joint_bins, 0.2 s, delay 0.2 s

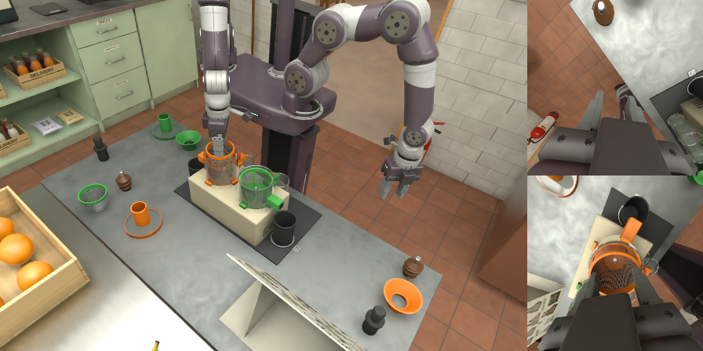R joints -48 12 38 105 0 25 98, 274 51 245, 0 0 -100, -76 -65 1, 59. L joints 97 23 36 103 0 18 -50, 21 525 198, 0 1 -100, 73 -68 0, 42. Torso joints 825. Base. Camera 813 687 903, -56 -47 -68, -67 74 4

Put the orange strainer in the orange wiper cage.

128 131 129 127 128 125 128 177 128 128 128 128 128 128 128 113 128 128 128 128
